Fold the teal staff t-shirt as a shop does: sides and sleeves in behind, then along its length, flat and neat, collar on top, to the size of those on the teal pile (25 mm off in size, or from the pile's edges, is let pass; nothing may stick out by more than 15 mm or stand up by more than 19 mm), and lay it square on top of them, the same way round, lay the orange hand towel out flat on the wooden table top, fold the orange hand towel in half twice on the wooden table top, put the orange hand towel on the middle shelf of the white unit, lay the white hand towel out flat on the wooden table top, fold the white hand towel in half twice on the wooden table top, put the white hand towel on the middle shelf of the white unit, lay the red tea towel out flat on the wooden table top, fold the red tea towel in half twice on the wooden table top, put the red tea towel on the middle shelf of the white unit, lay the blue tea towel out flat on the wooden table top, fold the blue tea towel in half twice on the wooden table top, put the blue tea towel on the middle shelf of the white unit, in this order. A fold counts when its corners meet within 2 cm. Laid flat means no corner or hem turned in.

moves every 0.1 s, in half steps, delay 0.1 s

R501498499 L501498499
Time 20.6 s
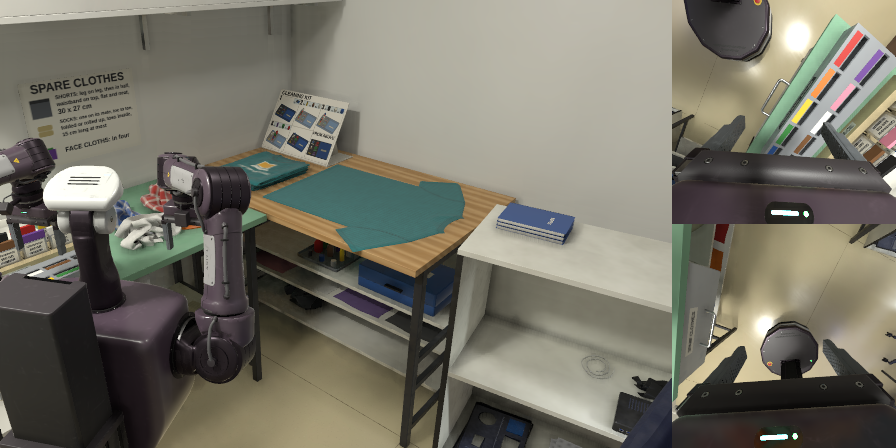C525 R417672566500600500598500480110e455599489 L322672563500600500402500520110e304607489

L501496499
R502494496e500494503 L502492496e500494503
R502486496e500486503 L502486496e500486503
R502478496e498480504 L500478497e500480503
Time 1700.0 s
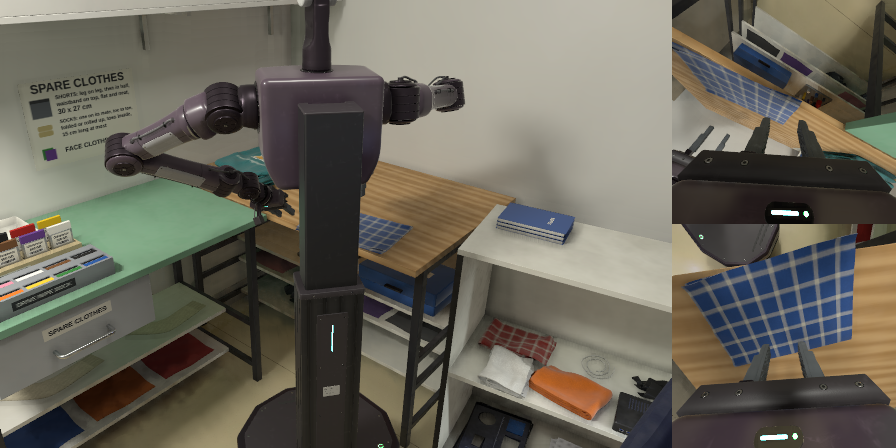C525 R527682693507599514422496563042e591591673 L470691667547564561412537530039e373619592

R495498521499486493500e475490517 L509498508503478479500
R496500522499490496500e479488513 L508500506501480477500
R496500522499494499500e481482512 L508500506499484474500
R493502522497496500500e481484512 L508504506499488472500
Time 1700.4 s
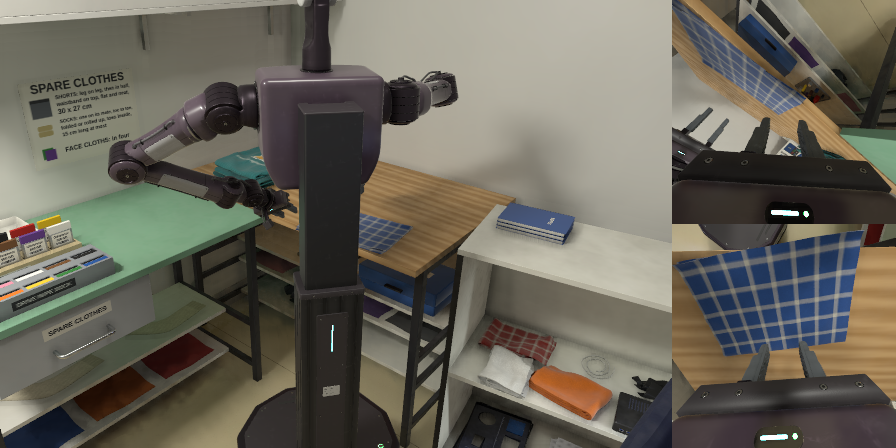C525 R525682698509599513417500556042e586588676 L472691669548555568416552517039e375623590

R492504524496500501500e479480513 L508506506499492469500
R489506526496500501500e476480516 L507508507499492469500
R490510528496500501500e477492513 L505512509498492470500
R487512528497500503500 L505516509499492472500
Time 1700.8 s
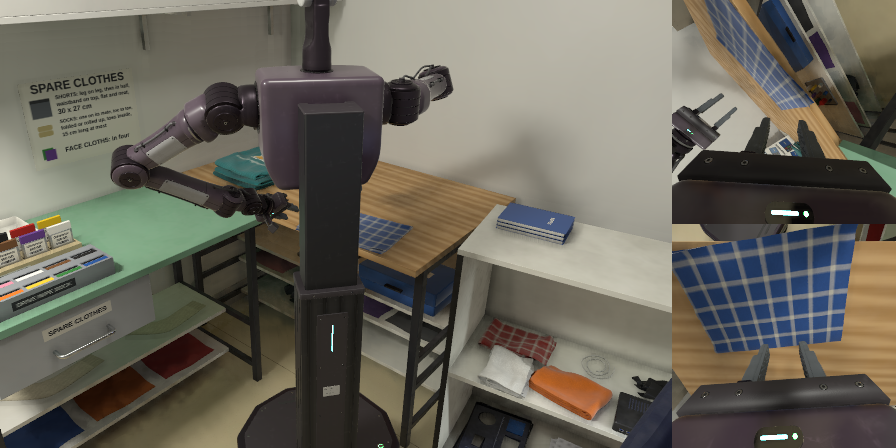C525 R523684703509599510417501556042e581585679 L473693670554545571428568511039e377626589

R486514529497500503500 L505518506499492472500
R484516530496500501500 L505520506498490470500
R484520530494500502500 L504522507498490470500e521524505
R481522530 L502524506498492470500
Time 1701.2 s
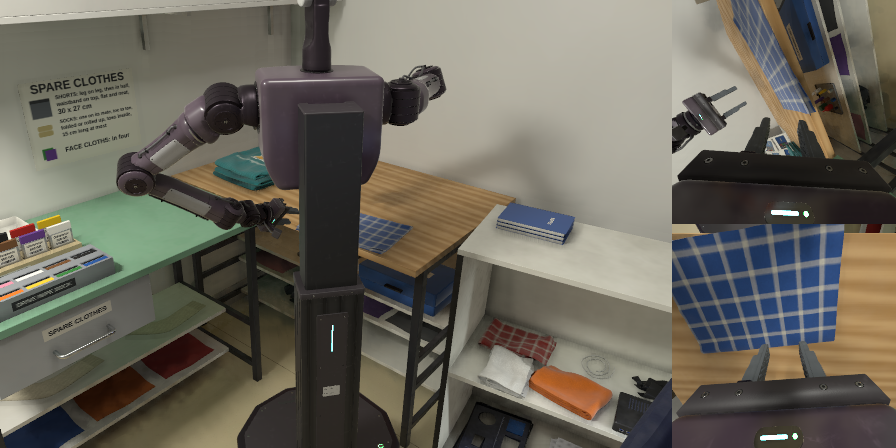C525 R519688711507600506417502556042e576587681 L474698673559532574447585505039e381632589

R480522531497500503500 L502524506499492472500
R480522531496500501500 L502526506498490470500
R478524533496500501500 L501528507498490470500
R477526534497500503500 L500528506499492469500
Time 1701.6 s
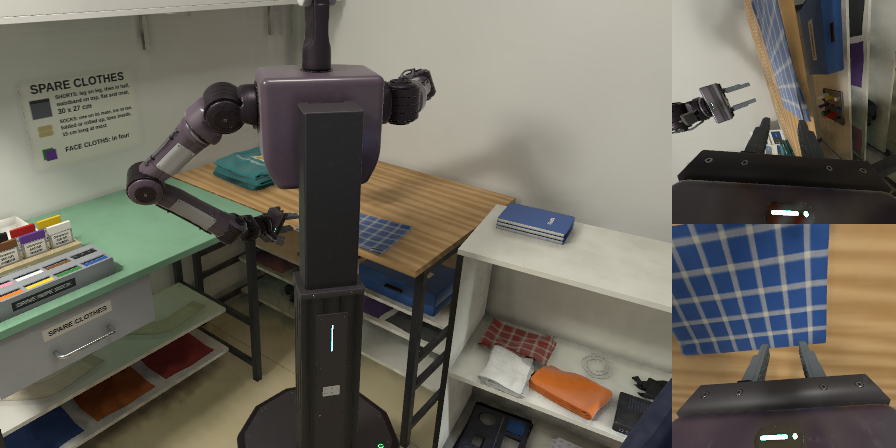C525 R515693718506600503417503556042e567591683 L475703674560521577465594501039e387639589

R478528536497502503500 L500530506499492469500
R478526536497502503500 L500530506499490472500
R478526533494500502500 L500528503497490473500
R481522527 L500524503499492477500
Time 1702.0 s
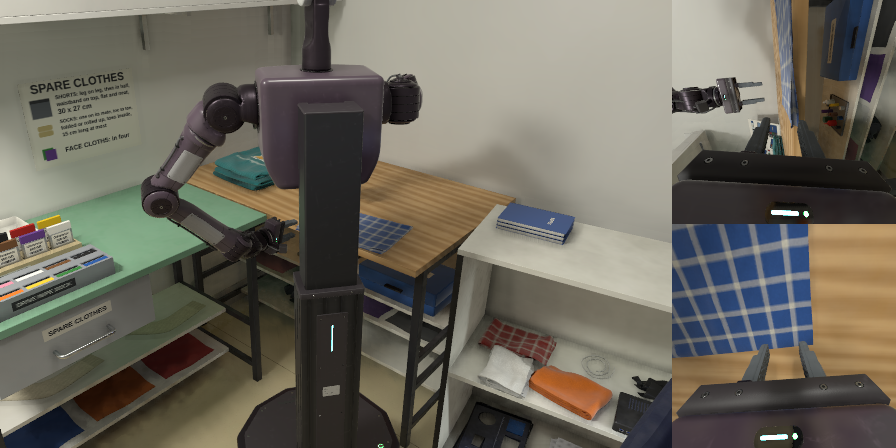C525 R510699726504600499417504556042e556595685 L475710676558509581487599498039e397647586

R486516518499500501500 L499516501500496484500
R492506509 L499508499499498493500
L501502499500498497500
hold
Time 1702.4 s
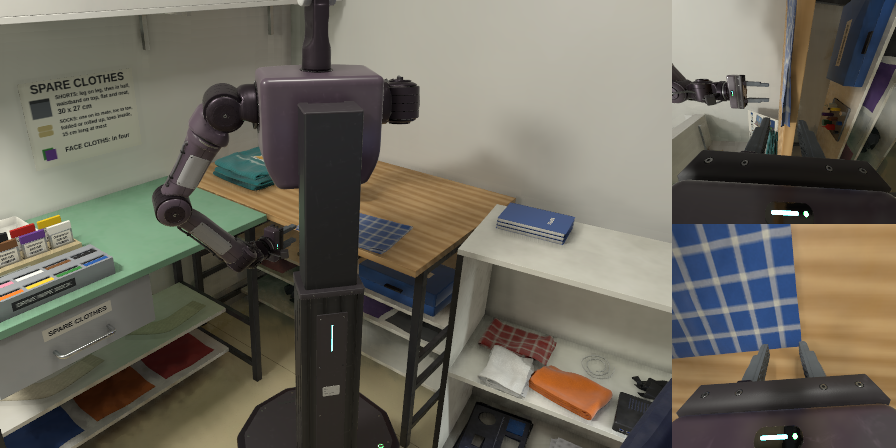C525 R507703730503600498417504556042e551597685 L474713676556503583498600497039e402650586

hold
hold
L499498499
hold
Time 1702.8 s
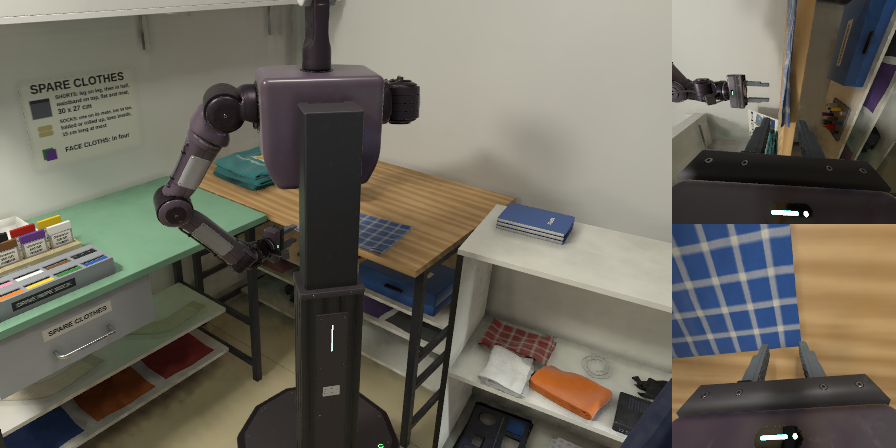C525 R507703730503600498417504556042e551597685 L474713676556503583498600498039e402650586

hold
hold
R496510501500498500500 L502500506
R490524504 L503502516
R483536505500498500500 L503504524500498500500
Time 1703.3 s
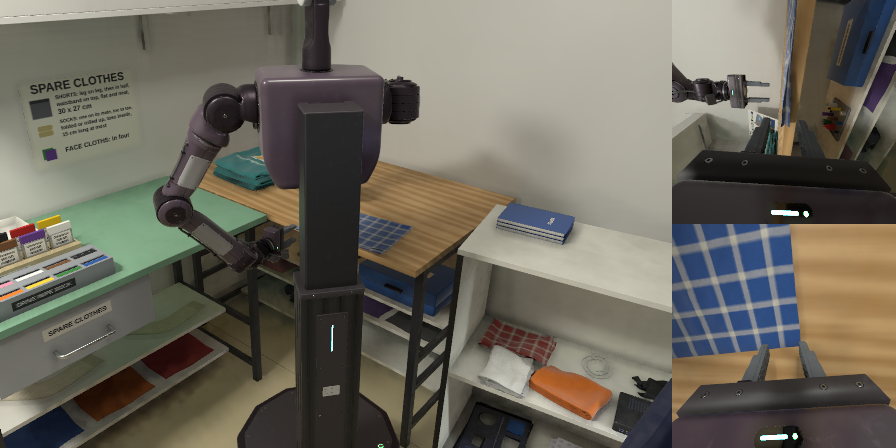C525 R507704730504600498417504555042e548599684 L475713677556503583498600498039e403650586

R480540507500496500500 L504504529500496500500
R487532503 L507504526e514508522
R496518501 L511500522500498500500
R501510499 L513498521
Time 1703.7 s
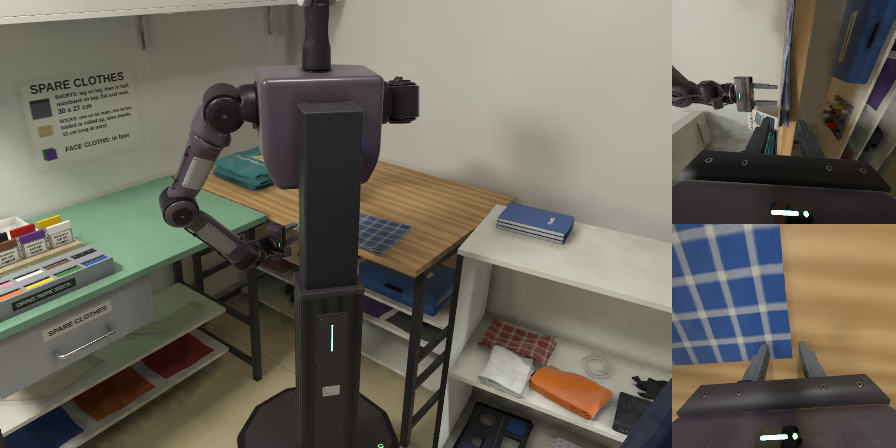C525 R503712732504600497416505554042e540605683 L475715684554503584498600497039e406652590

R502508496 L514496519
R502506496 L513498518
R500504497 L512500516
L511500512
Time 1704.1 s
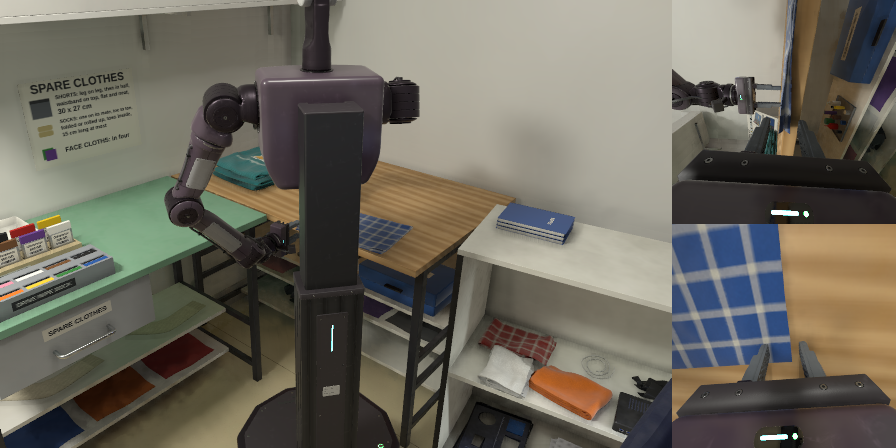C525 R503714732504600498416504554042e539606682 L479714689554503584498600498039e408653593

L507500507
R503498497
hold
hold
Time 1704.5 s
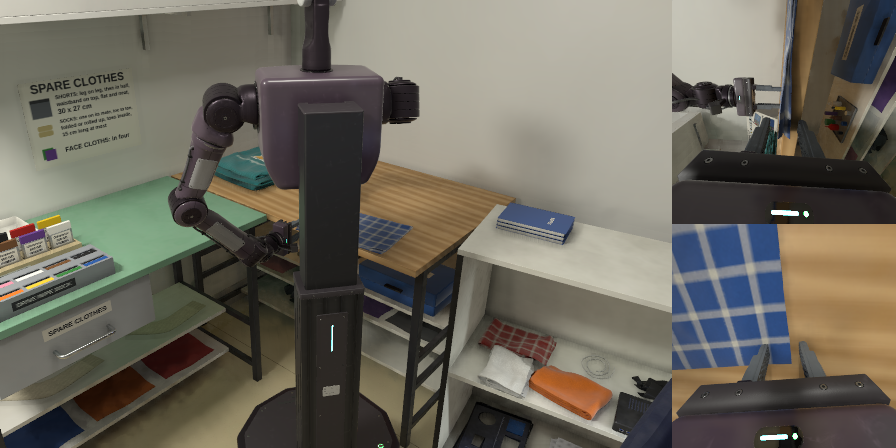C525 R503714732504600498416504554042e539606682 L479715690554503584498600497039e409653593

hold
R503498495500500500494 L501498499500500500493
R507498493500500497488 L501498499500500500487
R507498493
R507498493499500499482 L500498497500500500482
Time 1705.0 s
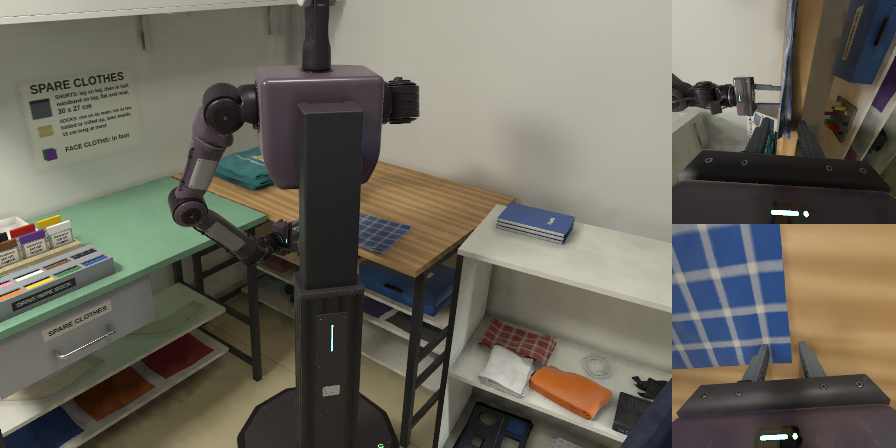C525 R504714731505600497416506554025e539606682 L480714690554503584498600497029e409653593

R507498493
R507500493499500499493 L500498497500500500493
R507498493
R505500493497500497495 L500500500500500500494
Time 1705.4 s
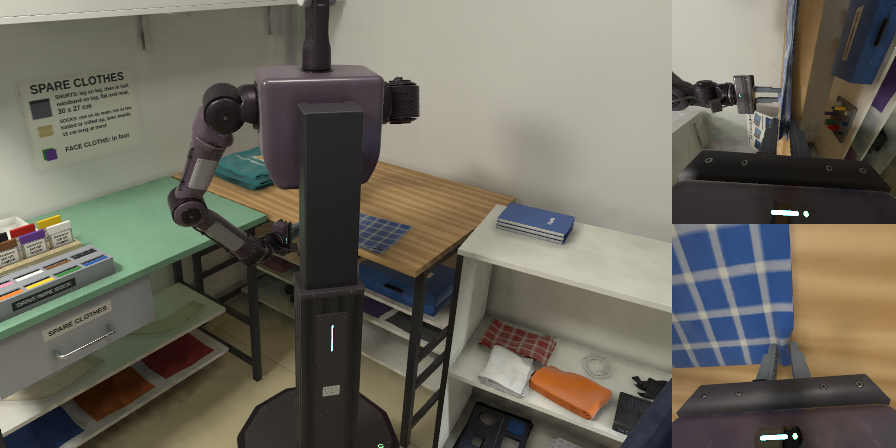C525 R505714730506600496416507554017e540606682 L479714690554503584498600497015e409653593

R506498495499500496500
R506498492499498496494 L501498499500500500495
R507498493498500494494
R505498493496500496500
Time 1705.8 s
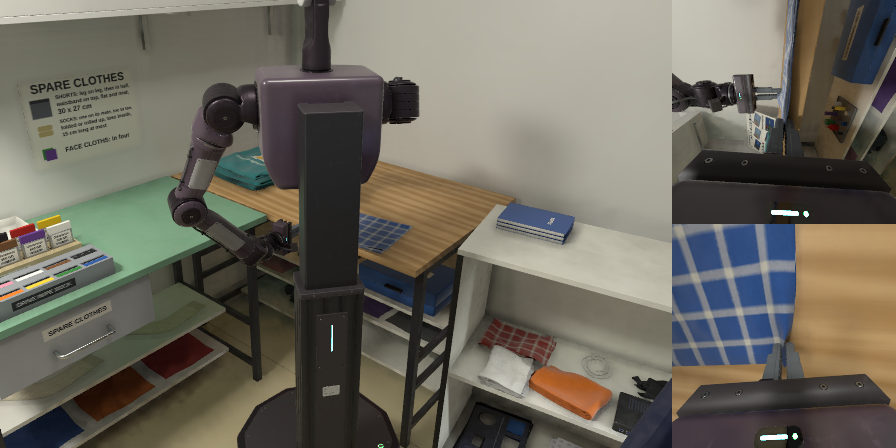C525 R506714730510599494416511553006e537606682 L480714690554503584498600497003e409653593

hold
hold
hold
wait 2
R504500496
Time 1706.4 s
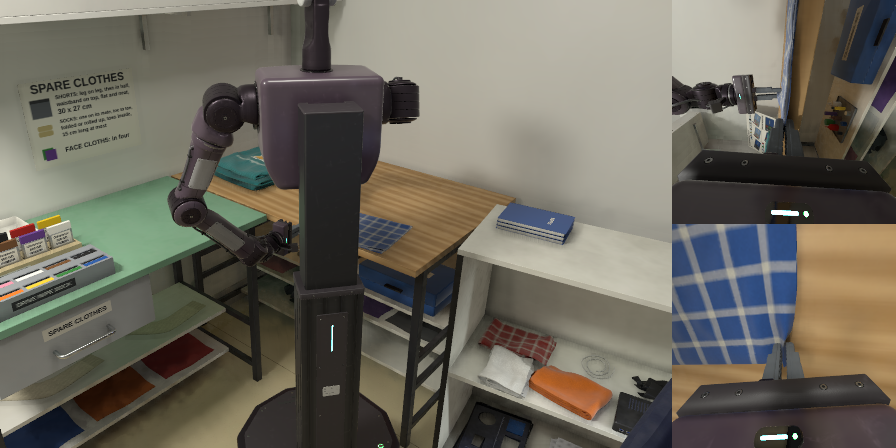C525 R507714730510599493416512553006e536607681 L480714690554503584498600497003e409653593

hold
hold
R505496493504500502500 L501494499503500503500
R506492495508500506500 L500490497504500507500
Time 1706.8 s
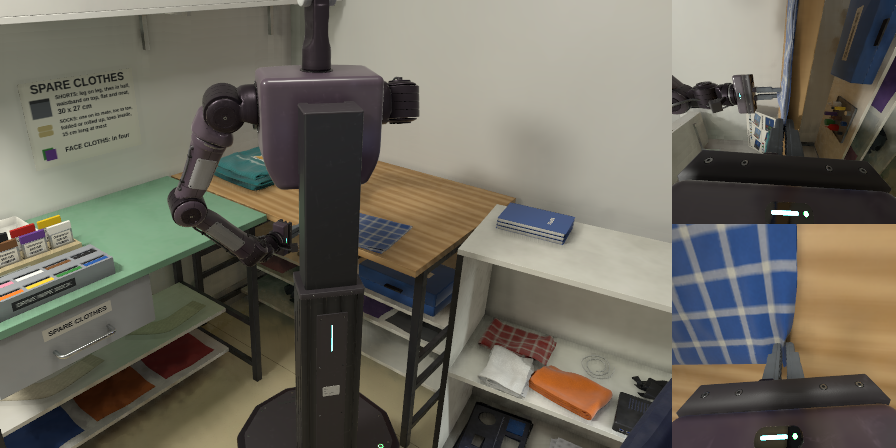C525 R507714729509599495416510553006e539606682 L479714690554503584497600498003e409653593

R507484496512500511500 L502484496505500509500
R506480495513500512500 L506480495508500512500
R505478493511500509500 L506480495512500516500
R505478493505500503500 L504480496513502521500
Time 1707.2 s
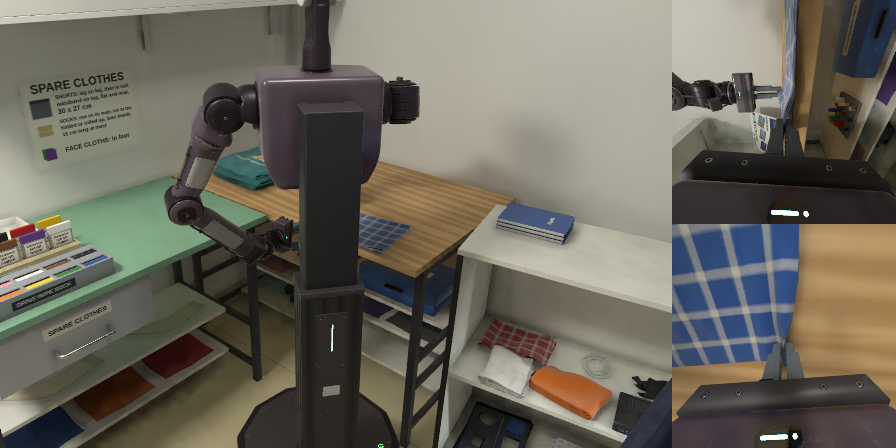C525 R508710728502600504416500554006e553602684 L481710689554503584486599505003e406652593

R503482495504500499500 L504480496514502522500
R503484497503500497500 L504480496514502522500
R504486496501500499500 L504484496513500518500
R503488497501500499500 L503486497509500513500
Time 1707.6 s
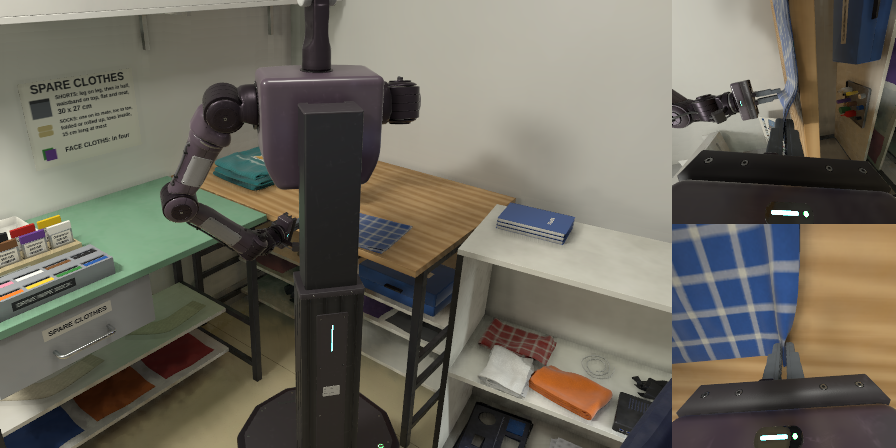C525 R509707728504600506416500554006e556599684 L481706689554503584471595514003e403650594

R502494496
L503498497501500501500
hold
hold
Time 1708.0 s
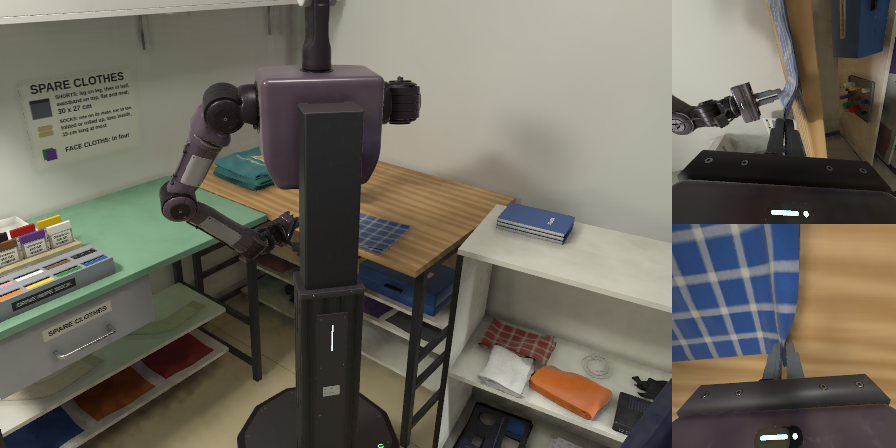C525 R509707728504600506416500554006e556599684 L482706688554503584470594515003e403650594

L499498499
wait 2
R499498499
hold
L501498499501500501500
hold
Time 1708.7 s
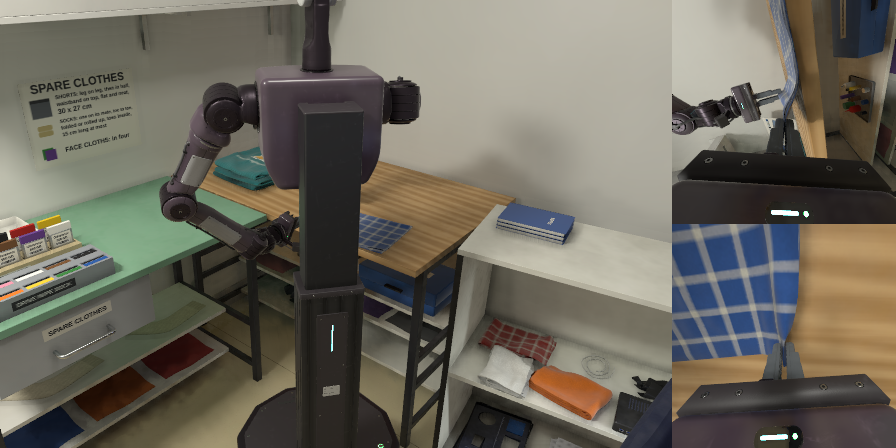C525 R509707728504600506416500554006e556599684 L482706688554503584469594516003e403650594

hold
hold
R503492497503500500500 L502492496504500504500e495496510
R504486496 L503484495508500512500
R507478493504500502500e517482501 L507476493512502519500
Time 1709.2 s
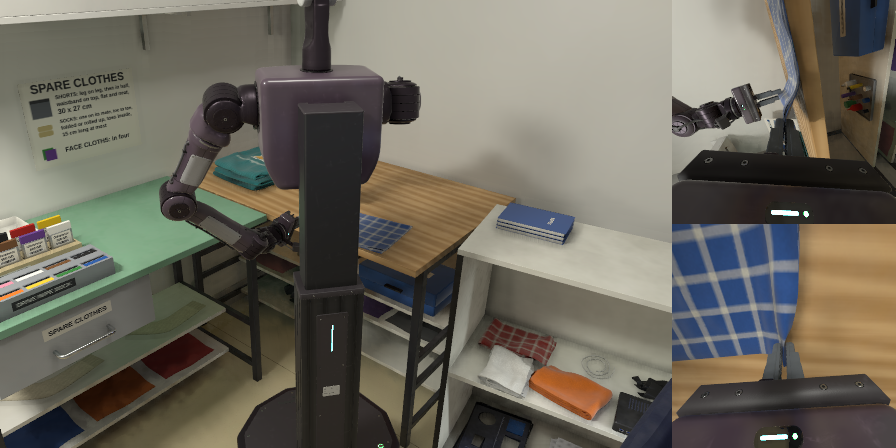C525 R509705728504600507416499554006e557598684 L482704688554504584464591519003e402649595

R512474492506500500500 L512472492516502524500
R513472491506500500500 L513470491517500525500
R513474488506500500500 L513472491517500525500
R515476490506500500500 L513474488517502525500
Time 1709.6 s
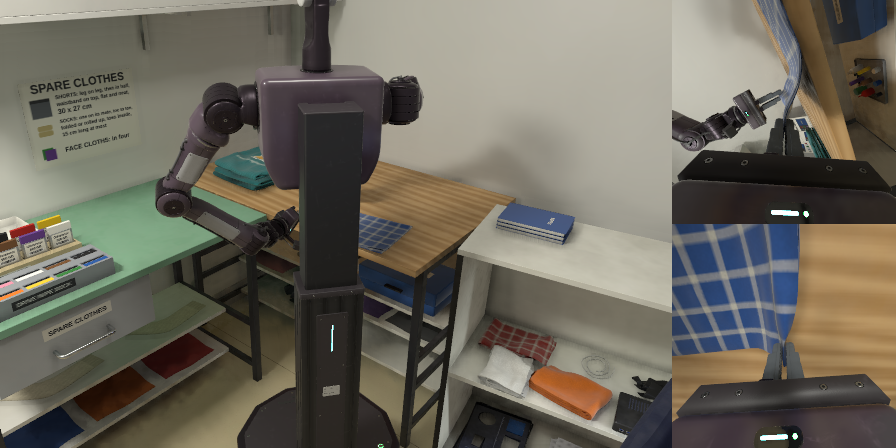C525 R512699726504599512416497553006e564594684 L485698686554503584447579530003e399647596

R515476490506500500500 L513474488517502525500
R515478490507498502500 L516476488517500525500
R515480487507498502500 L516476488517500525500
R518480487507500502500 L519478486515502526500
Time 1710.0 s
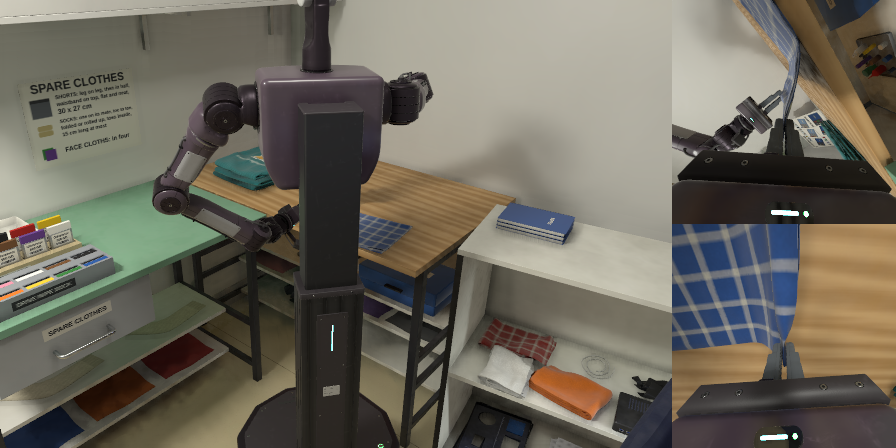C525 R515695724503599516415494553006e571591682 L488693684553503584435565539003e397646597

R518480487507500502500 L519478486515502526500
R519480486 L521478487517502525500e502496514
R519480486504498502500 L519480486517500525500e503498516
R521482484507498502500 L522482483517500525500
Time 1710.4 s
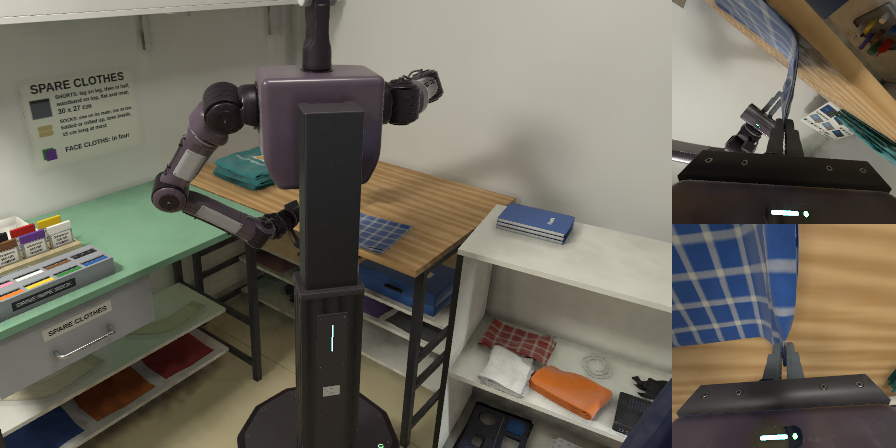C525 R520691721501598521415490552006e578588680 L493689681553504584423543547003e397645600

R522484483507500502500 L525484483517502525500
R522486483507500502500 L527484482517502525500
R525488483507498502500 L525486480517500525500
R528488480508498503500 L528488480517500525500
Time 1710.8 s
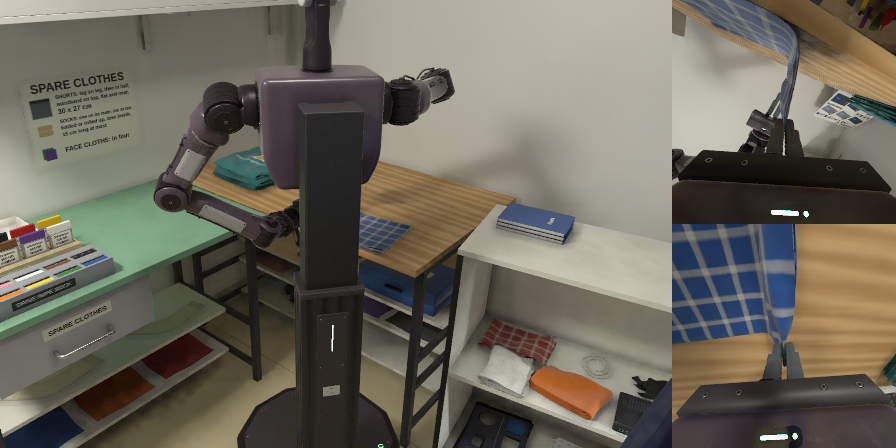C525 R525688718499596526415486550006e586587676 L499685677554503584417521552003e399646601

R531488478507498505500 L531488478517502525500
R533488476507498505500 L534488475515502526500
R533490476508498503500 L537490475517500525500
R534492475508498503500 L537492475517500525500
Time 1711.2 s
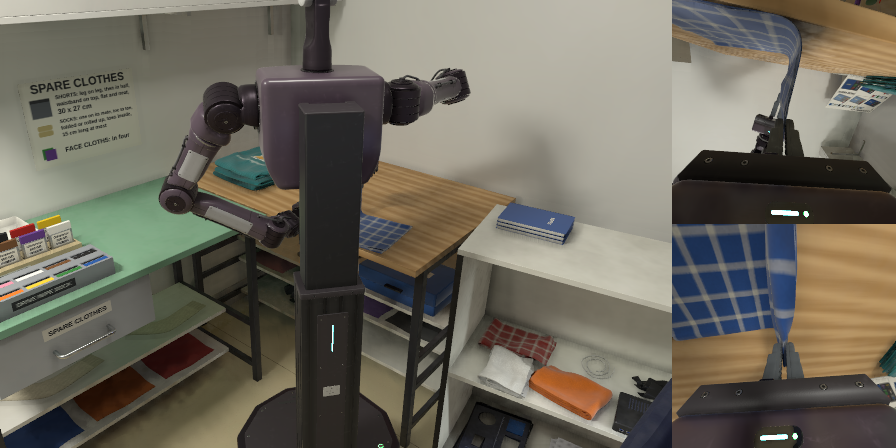C525 R533686713496595532415480548006e597586669 L507683672554503584416498554003e403649602

R534492475508498503500 L536494474517502525500
R533496476508498503500 L534496475517502525500
R531498478505498503500 L534500475515500526500e529512509
R533502476505498503500 L534502475515500526500
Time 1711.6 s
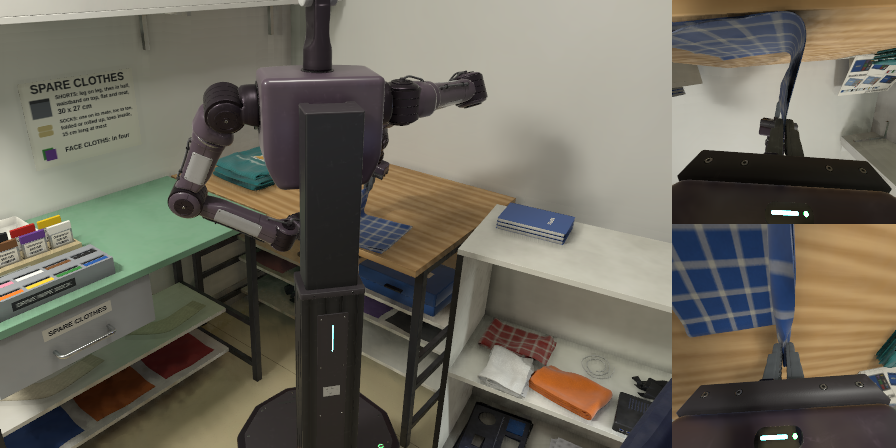C525 R540685708493593537414475545006e607587659 L515683667554504584419474553003e409651603

R533506476507498505500 L534504475517502525500
R533508476507498505500 L533510474517502525500
R531508478507498505500 L534510475517500525500
R528510478507498505500 L533510476517500525500
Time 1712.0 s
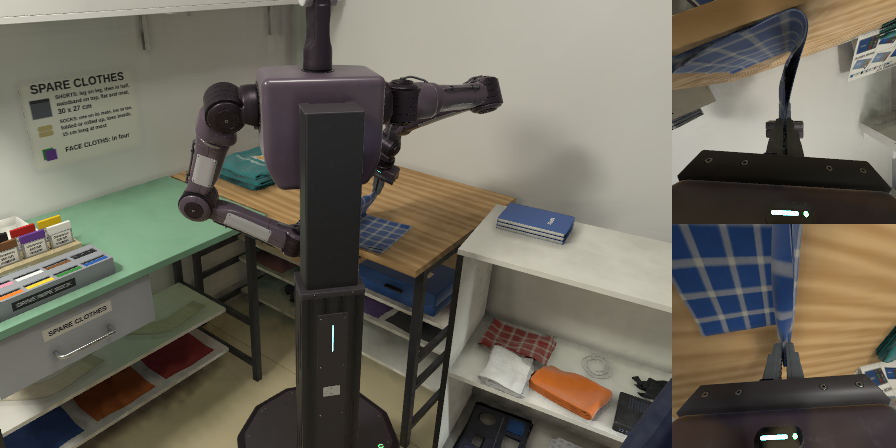C525 R547687704489591541415471543006e615588647 L522685663554503584425455549003e416654602

R527512479507498505490 L530512476515502526500
R527512479505498506500 L527514479515502526500
R527514482504498504500 L527516482517500525500
R527516482504498504500 L527518479517500525500
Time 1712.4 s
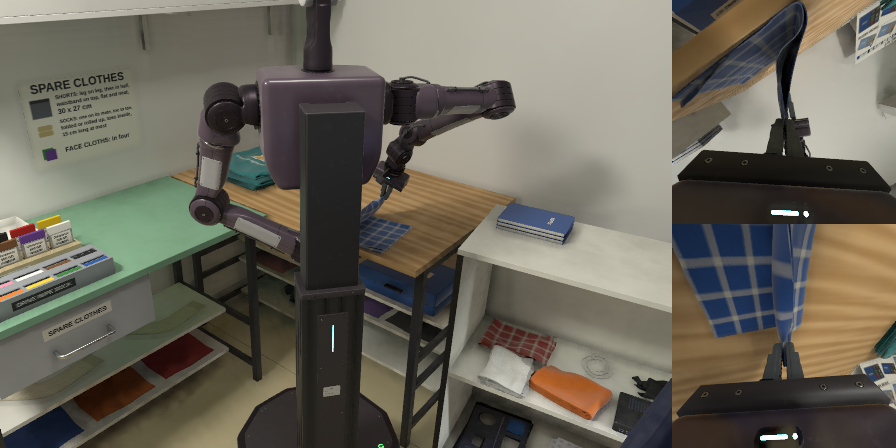C525 R554691700485589544415466540005e620588637 L529689658554503584438433542003e424657601

R525518480504498507500 L525520480517502525500
R524520482504496507500 L524522482517502525500e534504502
R522520483505496506500 L524524482514500525500e538504501
R521522484505498506500 L522524483515500526500
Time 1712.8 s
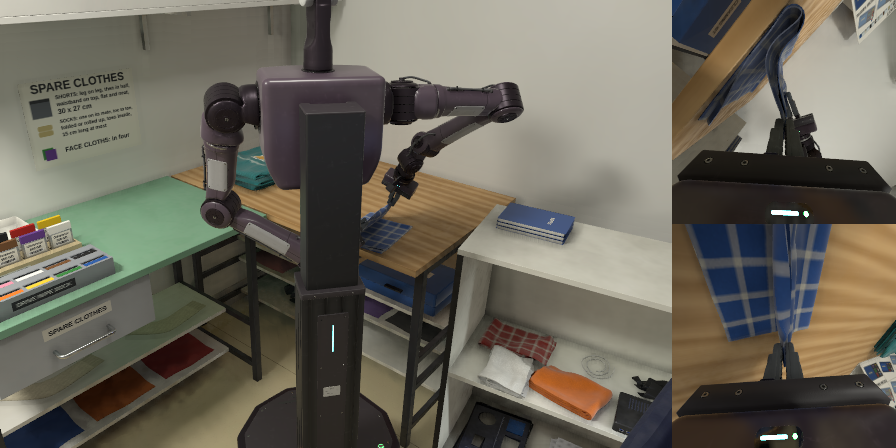C525 R559695697480587546416461538005e622588629 L534693655554503584451420534003e432658601

R519522486505498506500 L521524484517502525500
R519522486504498504500 L519524486517502525500
R516522485502498506500 L518524484515500526500
R515522487504498507500 L518526484515500526500
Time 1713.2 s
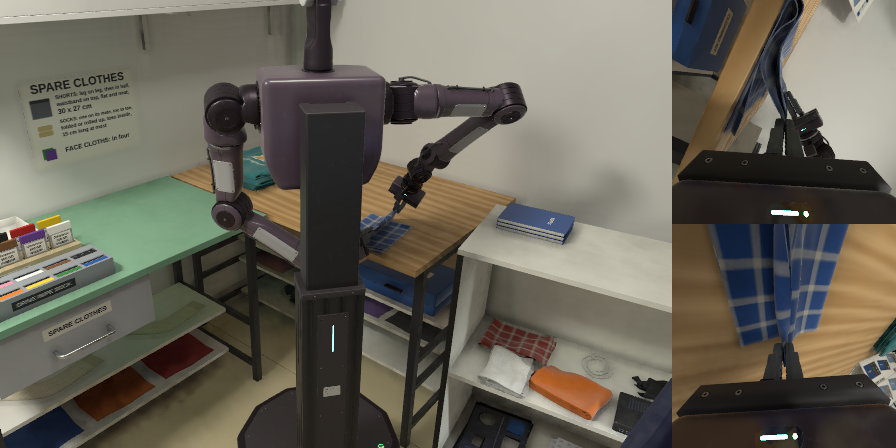C525 R563700694476584548417456536005e623588627 L539699652554503584469408524003e439659599

R515522487504498504500 L516526485516502524500
R512520489503498503500 L513522488513502521500
R507514493503498503500 L507514493508500515500
L503506495504500507500
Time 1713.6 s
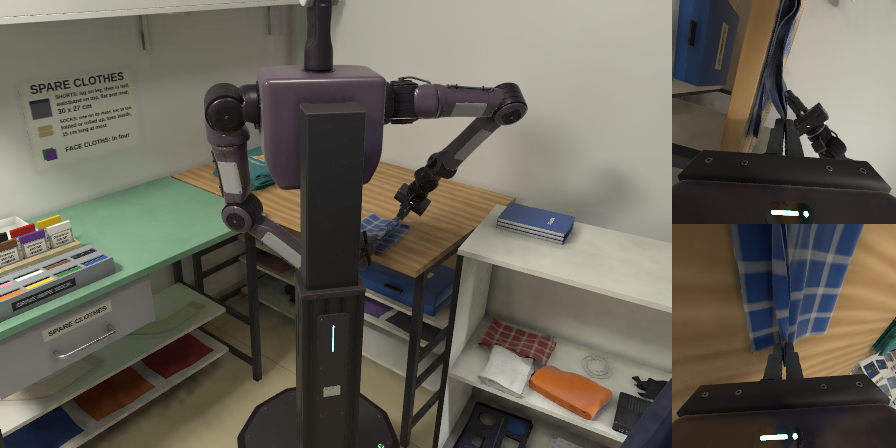C525 R566705692472583549418453533005e622588627 L542704650554504584484402515003e445659597

hold
hold
hold
L499500499
hold
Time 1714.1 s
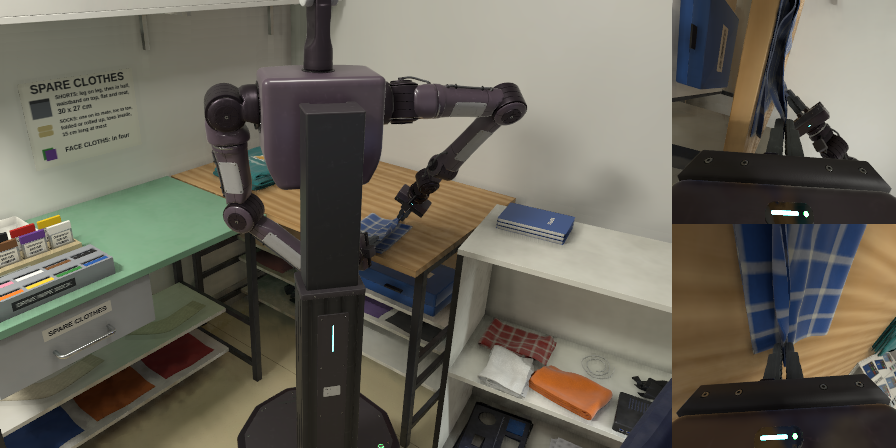C525 R566705692472583549418453533005e622588628 L542704650554504584485402514003e446659596

hold
R497498500
hold
hold
hold
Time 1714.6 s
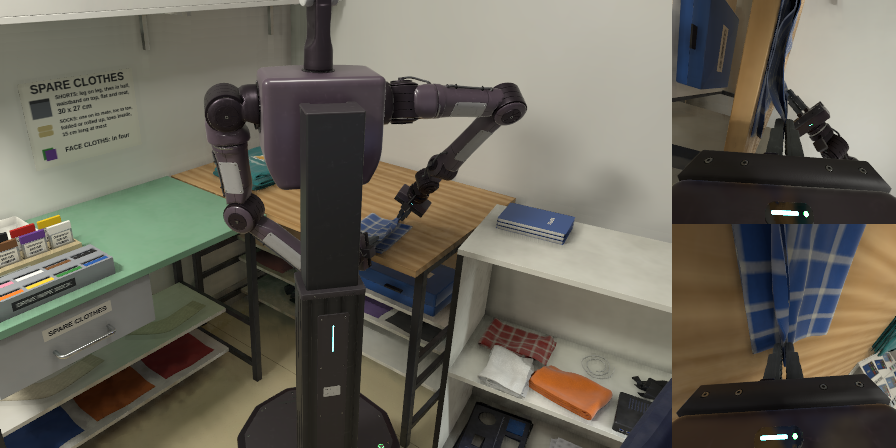C525 R566705692472583549418453533005e622588628 L542704650554504584485402514003e446659596

R500502497501500501500 L500504497504500504500
R500506497501500504500 L502510496509500510500e513500488
R502510496500498506500 L504516496512500516500e518500481
R503512495501498507500 L506522495512502519500e522498483
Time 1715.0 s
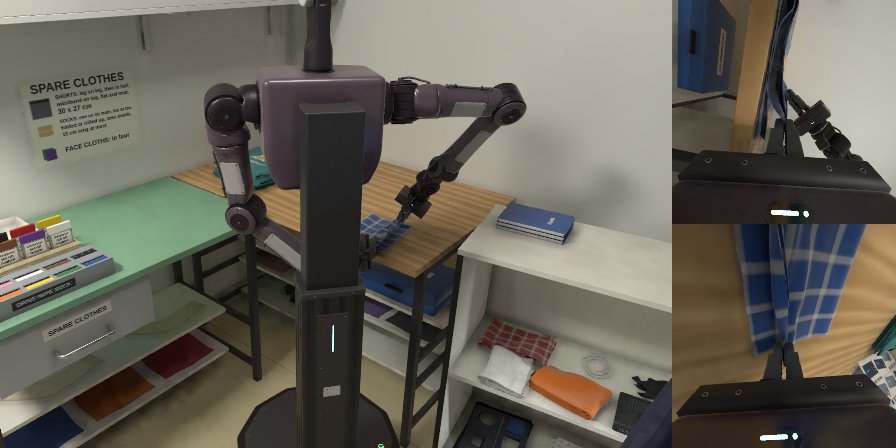C525 R566707692469582549420450533005e622589629 L543707650554503584494401508003e448659594

R502510496501498507500 L503520495510502518500e521498487
R500508497 L502512496509500513500e518498490
R499502496499500501500 L500506497
hold
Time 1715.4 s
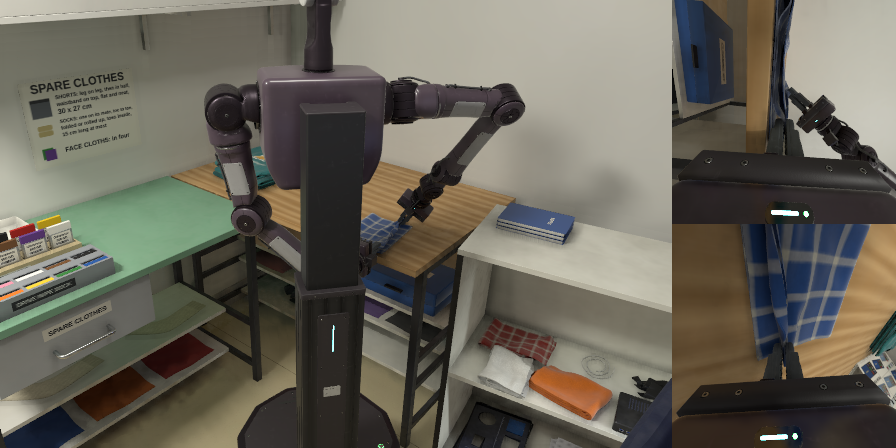C525 R567708691467581549421448533005e622589630 L544710649554503584502400503003e452659592

R499498499
hold
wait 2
L497498497
L496498498
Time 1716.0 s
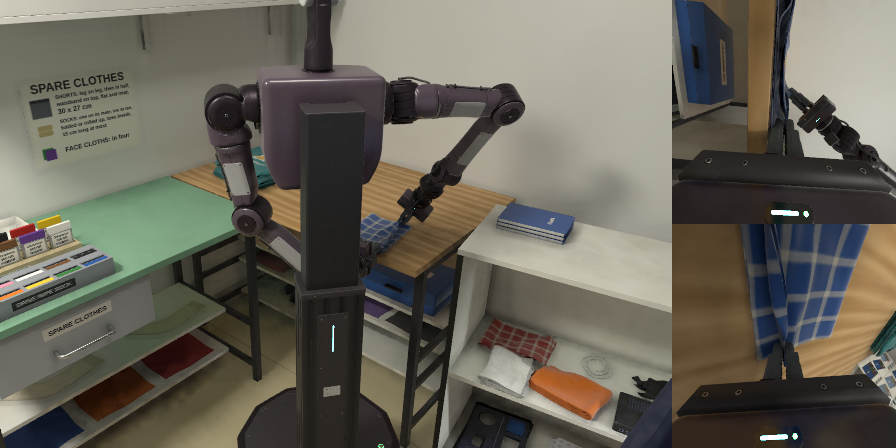C525 R567709691467581549421448533005e622589630 L544710649554503584501400503003e452659592

hold
hold
hold
R499498499501500501517 L497498497501500501514
L499498496501500501508
